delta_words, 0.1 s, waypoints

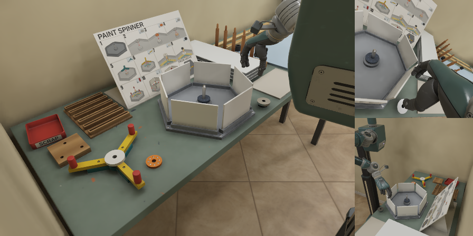R 240 379 774, -1 100 -1, -41 0 91, 62, tips 15 8 124, 24 85 125, 7 85 126, -10 40 64, -21 39 58. Base. Camera 529, -3 60 80, 100 5 0

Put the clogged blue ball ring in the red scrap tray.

R left 58 down 1 away 1 ccw 7 close 1t500499500i500500500m500500500r500499501l501500501 B501500500
